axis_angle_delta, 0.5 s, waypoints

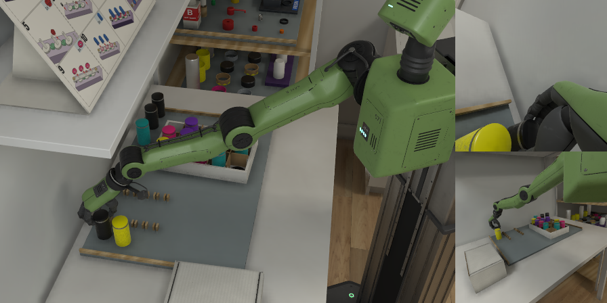R 750 -279 92, 3 -25 -97, 99 11 0, 37, tips 15 18 124, 24 71 125, 7 71 125, -10 40 62. Base. Camera 768 867 1293, -24 -71 -66, -95 32 0

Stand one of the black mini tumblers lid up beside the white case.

position: -3.3 -4.8 6.3; rotation: 0.11 0.11 -0.99 9.7; gripper: 2.3; thumb: 0.1 1.4 -0.3; index: -0.1 -0.8 -0.1; middle: 0.0 -0.7 -0.2; ring: 0.0 0.1 -0.5
base: 0.0 0.0 0.0
